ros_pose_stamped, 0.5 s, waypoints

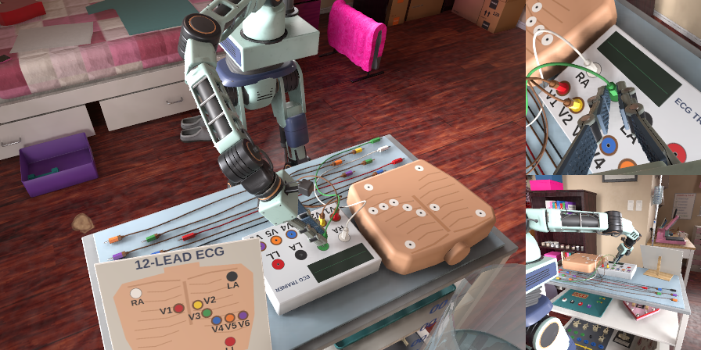R 676 -172 101, 29 54 -79, 86 -50 -3, 13. Base. Camera 1157 -542 860, -65 31 -69, 43 90 0
pose: {position: {x: 0.6757, y: -0.1717, z: 0.1008}, orientation: {x: -0.823, y: -0.467, z: -0.273, w: 0.172}}
gripper: {position: 0.0132}
base: {forward: 0.0000, left: 0.0000, turn_left: 0.000}

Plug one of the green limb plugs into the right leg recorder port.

pose: {position: {x: 0.6747, y: -0.1716, z: 0.0889}, orientation: {x: -0.823, y: -0.468, z: -0.271, w: 0.172}}
gripper: {position: 0.0002}
base: {forward: -0.0001, left: 0.0000, turn_left: 0.000}
